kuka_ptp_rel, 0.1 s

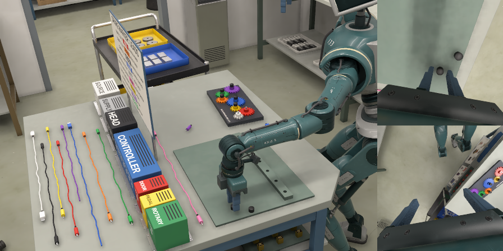R joints 157 42 -121 98 -42 104 -132, 355 -218 351, 0 0 -100, 0 100 0, 110. L joints 75 87 -78 46 91 -87 -1, 298 751 31, 1 0 -100, -65 76 0, 32. Torso joints 331. Base. Camera -63 1774 986, 37 -77 -52, -92 -38 -8

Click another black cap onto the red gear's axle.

L: PTP_REL {A1 -0.25, A2 -0.09, A3 -0.15, A4 -0.09, A5 0.25, A6 0.31, A7 -0.02}
